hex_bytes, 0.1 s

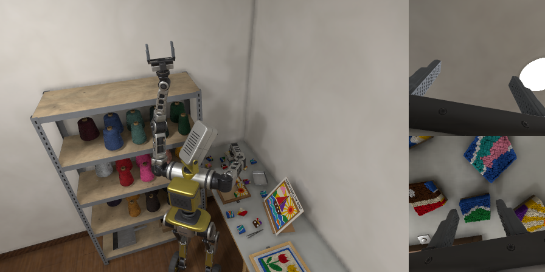R 217 1446 1592, 1 100 0, 94 0 35, 61. L -228 318 1231, 2 -100 -10, -96 1 -28, 110. Base. Camera 1473, -2 58 82, 100 3 0

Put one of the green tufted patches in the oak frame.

8008008008008008009D0800800800800800800000800800800
